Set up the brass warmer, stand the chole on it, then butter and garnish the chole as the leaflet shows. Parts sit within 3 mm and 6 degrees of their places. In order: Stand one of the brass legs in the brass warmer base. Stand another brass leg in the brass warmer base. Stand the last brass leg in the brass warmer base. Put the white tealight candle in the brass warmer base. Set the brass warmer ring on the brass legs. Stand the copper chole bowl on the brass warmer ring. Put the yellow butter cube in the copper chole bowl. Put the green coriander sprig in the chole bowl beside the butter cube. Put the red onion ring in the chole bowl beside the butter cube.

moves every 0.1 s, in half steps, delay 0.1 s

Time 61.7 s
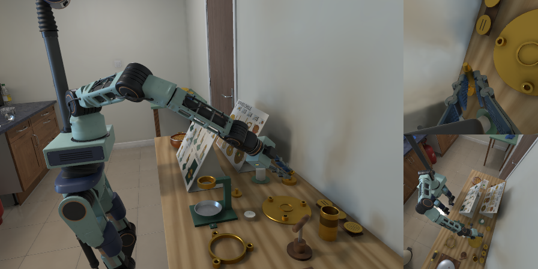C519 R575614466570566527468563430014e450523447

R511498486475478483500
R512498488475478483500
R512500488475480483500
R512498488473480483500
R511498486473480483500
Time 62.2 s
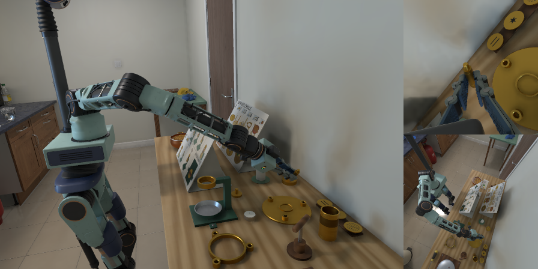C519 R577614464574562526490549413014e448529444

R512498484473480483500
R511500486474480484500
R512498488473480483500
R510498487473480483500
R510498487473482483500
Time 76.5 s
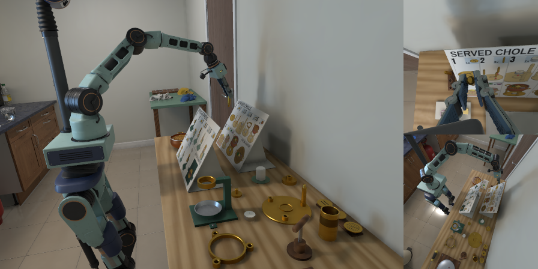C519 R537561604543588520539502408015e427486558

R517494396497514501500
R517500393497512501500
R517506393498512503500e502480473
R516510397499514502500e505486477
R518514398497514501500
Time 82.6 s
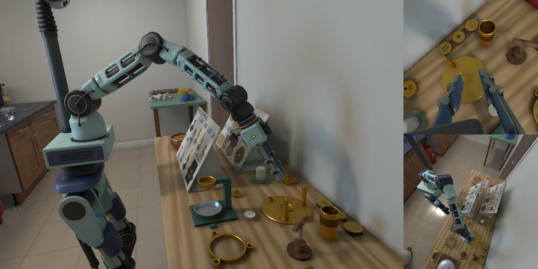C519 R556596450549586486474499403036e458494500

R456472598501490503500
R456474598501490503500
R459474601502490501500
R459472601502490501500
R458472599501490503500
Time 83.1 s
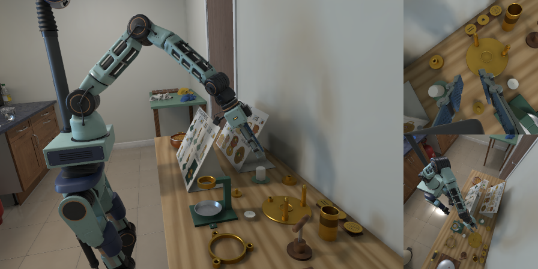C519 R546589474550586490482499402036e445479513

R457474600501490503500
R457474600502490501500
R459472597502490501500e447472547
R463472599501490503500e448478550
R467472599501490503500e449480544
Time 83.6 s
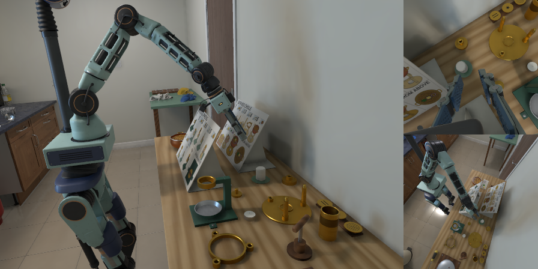C519 R535581502550586496491500400036e431470525

R469470601502490501500
R473470601502492501500
R475470602500492500500
R479468602500490500500
R481468603502490501500
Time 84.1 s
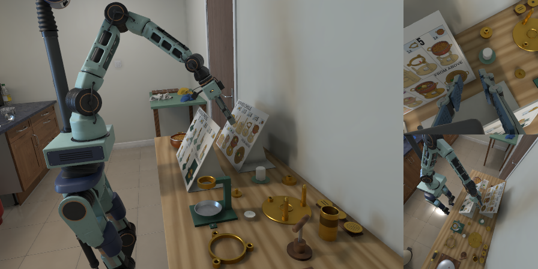C519 R528572530550586500500500400036e417466535

R484466603501490498500
R487466602501490498500
R491464602501490498500e473508537
R496468603500490500500
R499468605500490500500
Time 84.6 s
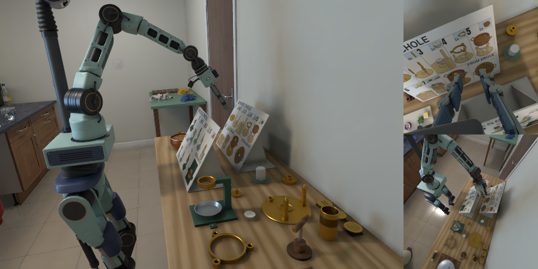C519 R525562559551586506510501400036e409467545

R501464602501490498500
R503462605503490499500
R506462605503490499500
R512464603501490498500
R515464601502490497500e512532538
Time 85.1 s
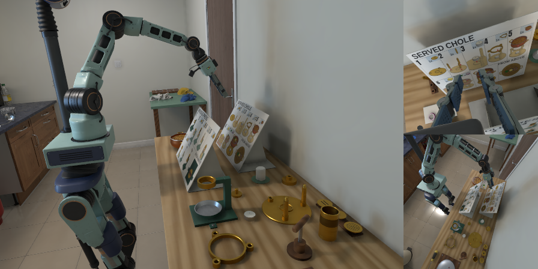C519 R527552587551586510518501402036e409473554

R519464603502490497500
R521468604502490497500
R521476604502490497500
R521488607502490497500
R521502607502490497500
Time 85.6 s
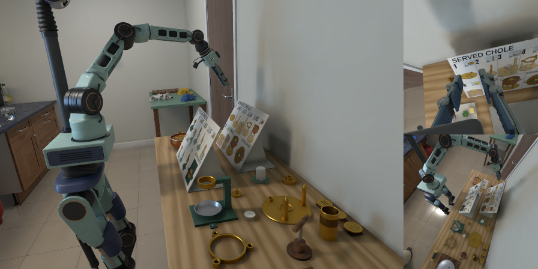C519 R532545615551584515527501404036e418486564

R521522604502490497500
R521542595502490497500
R518562586502490497500
R516580573503490495500
R511590558503490495500
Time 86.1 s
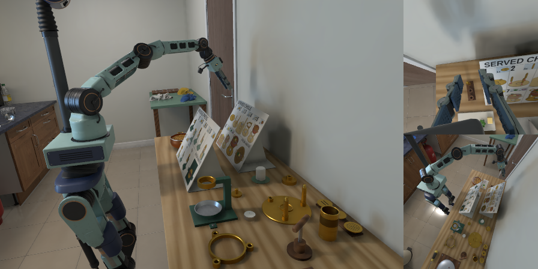C519 R537559640552583520535501406036e432509571

R509598546503490495500
R510600534502490497500
R506602525502490497500
R506596518502490497500
R502588513502490497500
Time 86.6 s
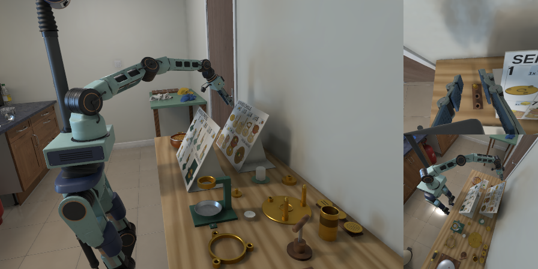C519 R539586648552582525543500410036e435522575

R503576507502492497500e492528514
R500566504502494497500e492524514
R499554502499496497500
R500544500
R500530500
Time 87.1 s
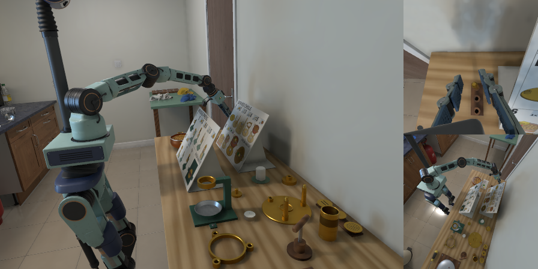C519 R539604649552581528548500412036e434530577

R500514500
hold
hold
R500500500
R500512500501498498492
R500532500
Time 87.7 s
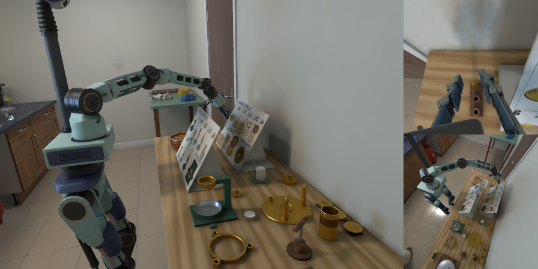C519 R539605650552580528548500412036e434531577

R499546502
R499550502
R499544502
R500536500
R501528498
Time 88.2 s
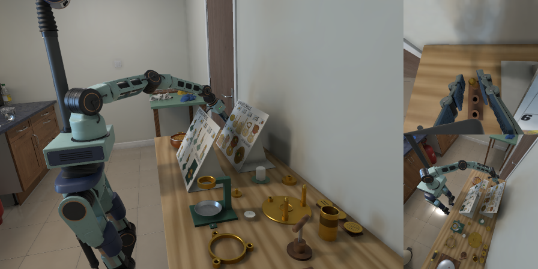C519 R539618650553580529548500412028e435538577

R501524498
R500514500
hold
hold
hold
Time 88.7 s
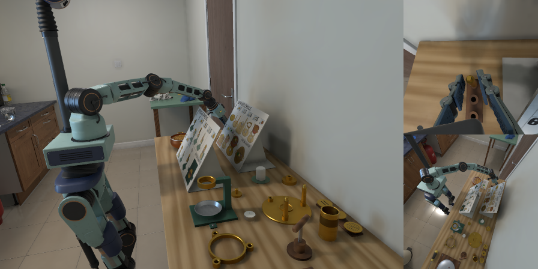C519 R539621650553580529548500412028e436540577

R500500500501500498472
hold
hold
hold
hold
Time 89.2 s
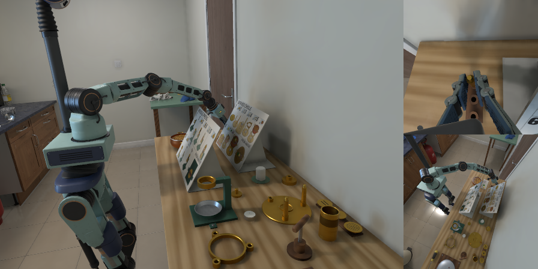C519 R539621650553579529548500412015e435540577

hold
R500484500
R500454500
R500422500501502503500
R498402496500506504500
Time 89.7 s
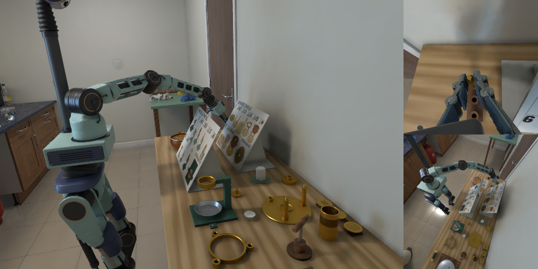C519 R539610649553580529547501412014e434533577

R498394492499510502500
R496392488499510502500
R493392481499510502500
R491396469499510502500
R487404457499510502500
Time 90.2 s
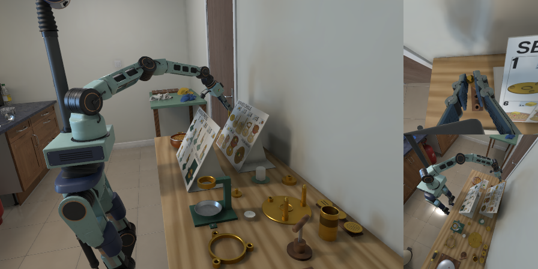C519 R537584645554581524540501408014e429515576

R480416441498510503500e454420491
R476442420498512503500
R474468404499512502500
R479488396499510502500
R487494391498510503500
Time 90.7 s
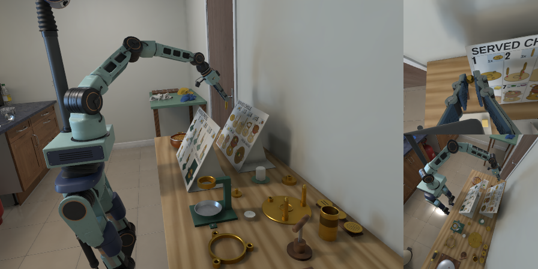C519 R531570620555582519530502405014e416492571

R496494392496510502500
R503492392497512501500
R509492390499512502500
R510490391499510502500e500468465
R514488393499510502500
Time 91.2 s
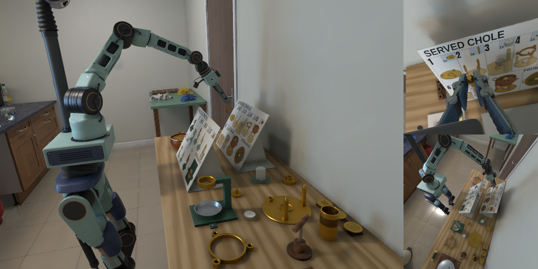C519 R532567590555582513521501402014e414479560

R514488393497510501500
R518486391497512501500
R518486391499512502500
R518486394499510502500
R519486392499510502500
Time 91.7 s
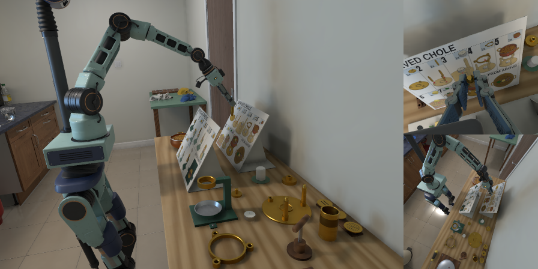C519 R536564564556583507512501401014e416472549

R521486393500512500500
R522486396498510499500
R522484396498510499500e516492470
R523486394500510500500e518496471
R522490396500510500500e522496469
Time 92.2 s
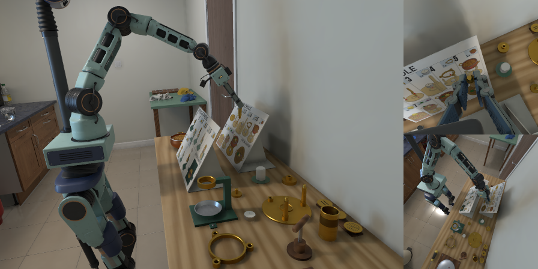C519 R542560534556583502502501400014e421469538

R524490393498512499500e524498465
R523494394498512499500e525500466
R522500396499510497500e528504466
R523506394499510497500
R522514396498510499500
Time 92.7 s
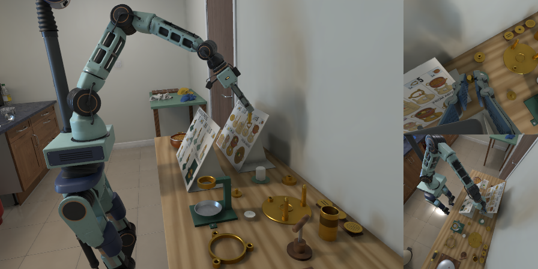C519 R548560502557582495491500400014e429470529

R523524397498512499500
R523534401499510497500
R520544407499510497500
R518556410499510497500
R516570421499510497500
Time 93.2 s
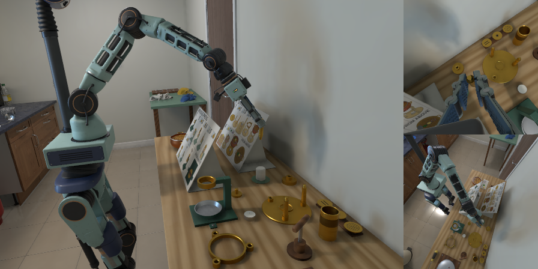C519 R553571478557582489482500402014e441475517

R514580431499510497500
R512586446499510497500
R509592459499510497500e543542468
R506590471499510497500e539540470
R504582482499508497500e532536468
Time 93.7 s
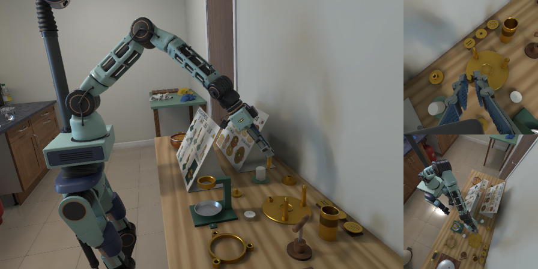C519 R556594464557581484473500404014e453486507

R500574488499506497500
R500564496499506497500
R499552497
R500542500500504500500
R500528500
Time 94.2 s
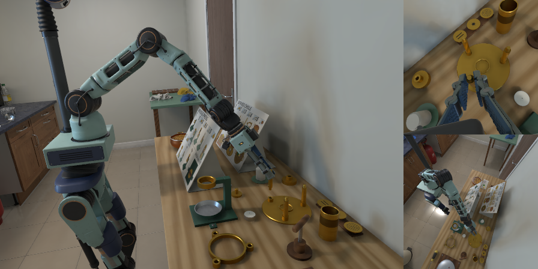C519 R557611461557580480468500405014e458494499

hold
R500500500
hold
hold
hold
R500512500
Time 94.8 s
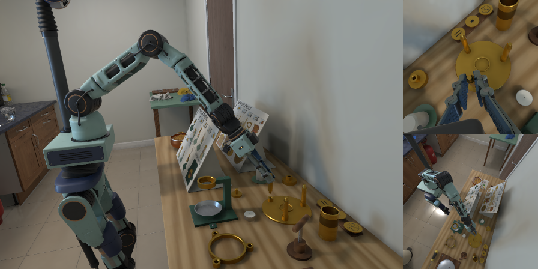C519 R557613462557580480467500405014e459495498

R501524503499500497500
R502530501
R501526498498500499500
R502520501
R499516502
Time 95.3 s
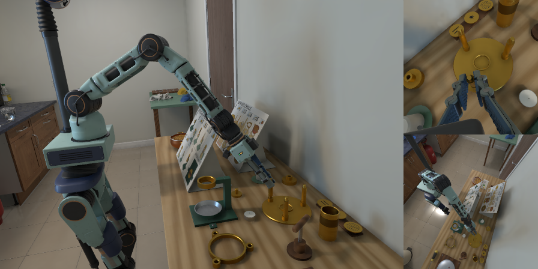C519 R557619462558579479467499406014e460499492

R499510502
hold
hold
R499504502502500501521
hold
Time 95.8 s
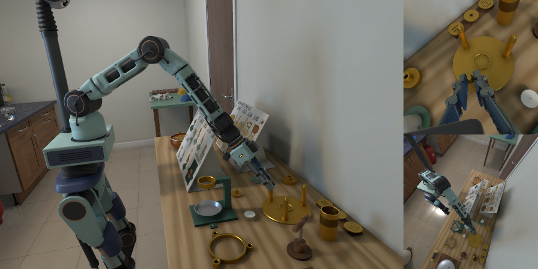C519 R557621462558579479467499406016e460499491

R500502500
hold
hold
hold
R500484500
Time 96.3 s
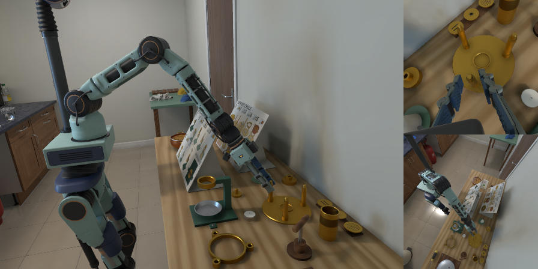C519 R557621462558579480467500406036e460499491

R500454500
R498434499499496502500
R498430496499488506500
R494446487497478512500e489480538
R489464477496472514500e492488505
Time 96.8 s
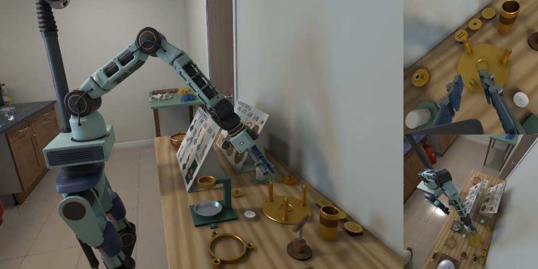C519 R556606461556581484477497403036e457492501

R482488468496468514500
R479506461498466515500
R479516461499466513500
R481522465500466512500
R480522464499464509500
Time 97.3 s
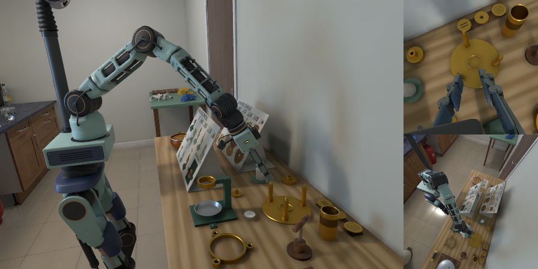C519 R551607451548588499508494401036e456493489

R480524464500464507500
R480524464502464508500
R478524468502466508500
R477522469501466506500
R473522472503466502500
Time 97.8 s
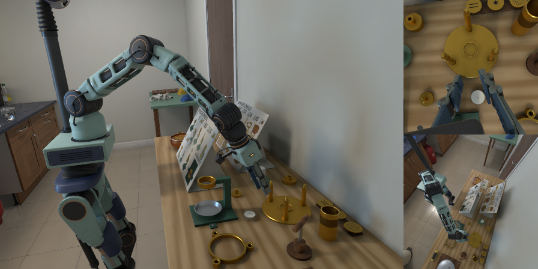C519 R545614442539591514541496409036e457501474

R471520478503468502500
R472516485503472502500
R473514495503476502500
R475514499504480500500
R479522499503486499500
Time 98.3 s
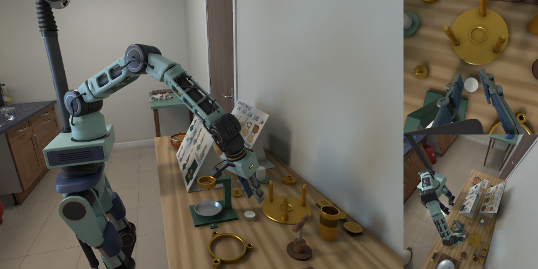C519 R537618439532591527563500422036e455506464

R485530498500494500500
R492526502e506512501
R497514501
hold
hold
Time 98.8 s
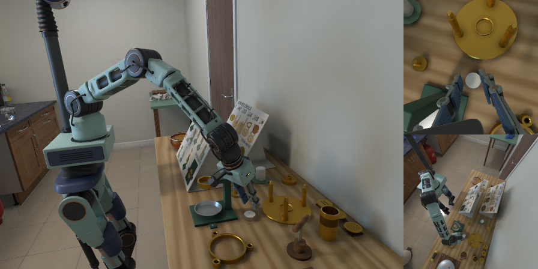C519 R535623439532591528565500424036e455509463

hold
R498516499500500500521
R497532498
R497538498
R498530499
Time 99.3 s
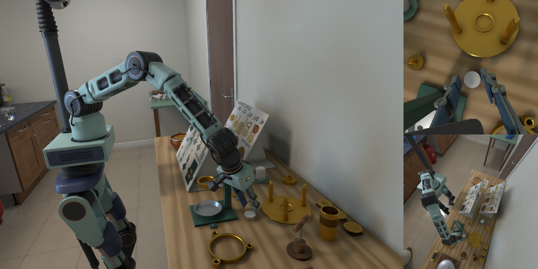C519 R534629438532591528565500424054e456512462

R500524500
R500518500
R500510500
hold
hold
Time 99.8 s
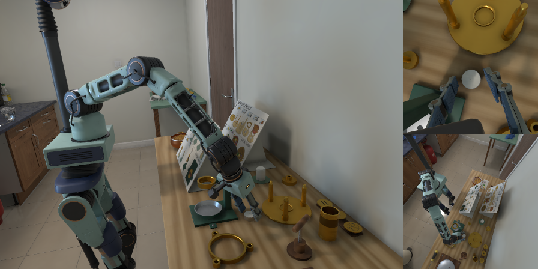C519 R534633438532591528565500424057e457515461

R500500500
R500500500500498500475
hold
R500500500500500500500
hold
hold
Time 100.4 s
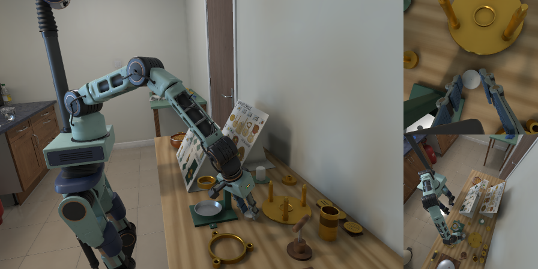C519 R534633438532591528565500424037e457515461

hold
R500496500500500500493
R503472502500500500504
R510446504
R525434508499506502500
